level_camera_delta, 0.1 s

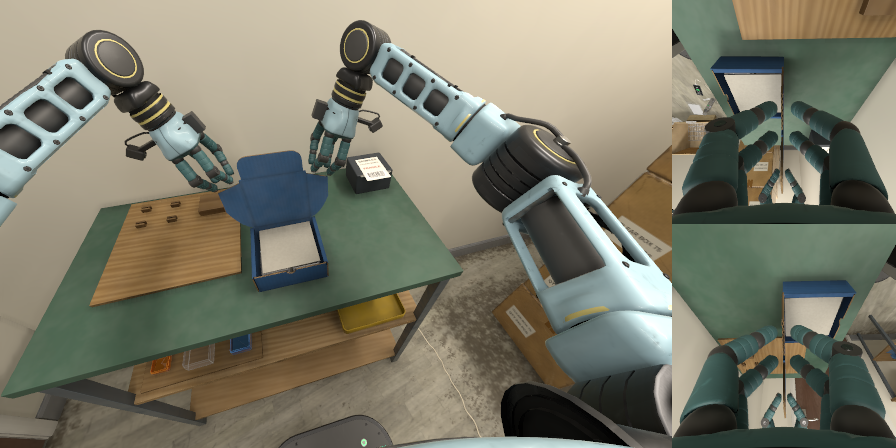R -31 304 465, -37 93 -9, 24 0 -97, 12, tips 19 -14 131, 19 14 131, -19 14 131, -19 -14 131. L -237 304 414, 36 93 9, -25 0 97, 13, tips 19 14 132, 19 -14 131, -19 -14 131, -19 14 131. Base. Head -15 47. Camera 522, 0 73 68, 100 0 0

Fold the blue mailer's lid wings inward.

R499500500500500500501t500500500i500500500m500500500r500500500 L500501500500500500500t500499500i500500500m500500500r500499500 B500500500 E500500
